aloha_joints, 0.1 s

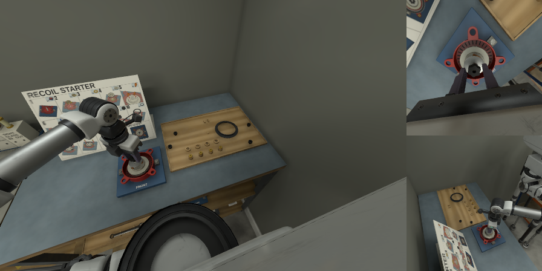R joints -85 103 85 127 78 86 -7, 600 134 107, 2 0 -100, -57 -82 -1, 36. Torso joints 645. Base. Camera 243 -25 572, 61 -21 -76, -32 -95 0
[-1.488, 1.789, 1.487, 2.211, 1.357, 1.493, -0.116, 0.33, 0.645, 0.000, 0.000, 0.000]

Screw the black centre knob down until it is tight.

[-1.490, 1.831, 1.510, 2.210, 1.334, 1.451, -0.559, 0.33, 0.644, 0.000, 0.000, 0.000]
